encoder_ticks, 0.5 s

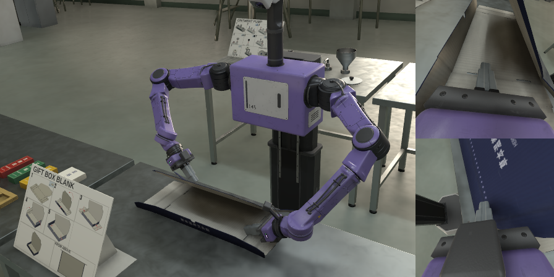R joints 73 78 78 122 -55 -42 -57, 397 -169 860, 10 70 -70, 100 -7 6, 0. L joints 77 52 62 81 10 -56 75, 502 155 819, 3 -90 -43, -100 -3 -1, 0. Torso joints 758. Base. Camera 1508 856 1776, -69 -58 -44, -61 79 -8
2877,2934,2935,3431,1419,1571,1402,0,2929,2638,2756,2973,2164,1407,2897,0,758,0,0,2048

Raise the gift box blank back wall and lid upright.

2746,3064,2952,3415,2101,1495,818,0,2926,2627,2746,2963,2152,1416,2901,0,757,0,0,2048
